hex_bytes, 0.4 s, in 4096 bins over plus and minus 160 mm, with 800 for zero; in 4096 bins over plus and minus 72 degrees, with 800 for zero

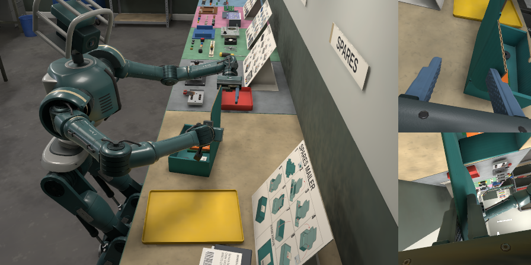R 44 755 1183, 18 47 87, -98 -1 20, 9. L 126 756 1438, -10 47 -88, -99 0 11, 60. Base. Camera 944, 0 54 84, 100 0 0

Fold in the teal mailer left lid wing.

8008008008018037FBFFE8A593A9417927FB83C73A800800800
